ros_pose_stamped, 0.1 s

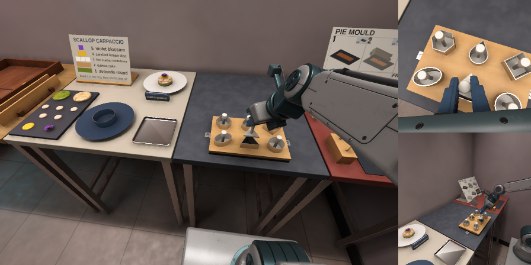R 412 38 122, 49 21 -85, 40 -92 0, 16. Base. Camera 3 159 485, 68 8 -72, 12 -99 0
pose: {position: {x: 0.4116, y: 0.0382, z: 0.1220}, orientation: {x: -0.941, y: -0.195, z: -0.271, w: 0.057}}
gripper: {position: 0.0160}
base: {forward: 0.0000, left: 0.0000, turn_left: 0.000}

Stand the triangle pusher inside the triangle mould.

pose: {position: {x: 0.4054, y: 0.0387, z: 0.1044}, orientation: {x: -0.938, y: -0.208, z: -0.271, w: 0.061}}
gripper: {position: 0.0000}
